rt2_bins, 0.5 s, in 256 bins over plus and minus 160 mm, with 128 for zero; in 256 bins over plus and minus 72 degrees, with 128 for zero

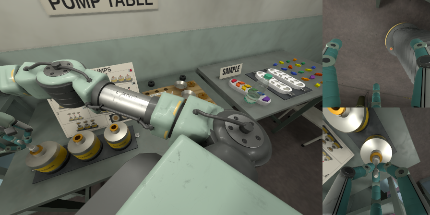R 574 114 170, 0 0 -100, 7 100 0, 7, tips 0 -12 146, 10 5 147, -10 5 147. L 301 384 188, 0 0 -100, 33 -95 0, 142, tips 0 82 147, 71 -41 147, -71 -41 147. Base. Head -50 48. Camera 76 -57 567, 43 -52 -74, -77 -64 0

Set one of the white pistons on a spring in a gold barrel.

0 128 128 115 128 128 128 240 128 120 131 139 133 134 119 134 133 128 128 128 128 128 128 0 128 128 128 128 128 128 128 128 128 128 128 128 128 128
